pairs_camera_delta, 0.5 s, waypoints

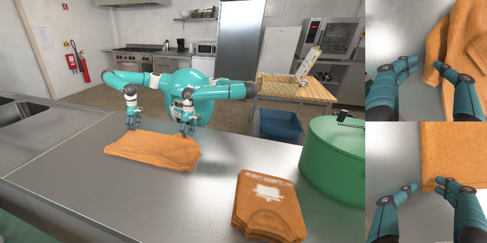R -298 31 1098, -1 90 44, -33 42 -85, 36, tips 0 -27 145, 12 26 146, -12 26 146. L 28 71 1008, -1 90 43, -61 33 -72, 32, tips 0 25 145, 12 -24 146, -12 -24 147. Base. Camera 576, -1 -88 -48

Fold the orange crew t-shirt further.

R: position x=+0 y=+7 z=+3 rotation rx=-1.2 ry=-0.2 rz=+0.4 grip=-1 thumb thumb_x=+0 thumb_y=+0 thumb_z=+0 index index_x=+0 index_y=-1 index_z=+0 middle middle_x=+0 middle_y=-1 middle_z=+0 | L: position x=+0 y=+11 z=+5 rotation rx=-1.3 ry=-0.2 rz=+0.4 grip=+2 thumb thumb_x=+0 thumb_y=+1 thumb_z=+0 index index_x=+0 index_y=-1 index_z=+0 middle middle_x=+0 middle_y=-1 middle_z=+0 | base forward=+0 left=+0 turn_left=+0.0
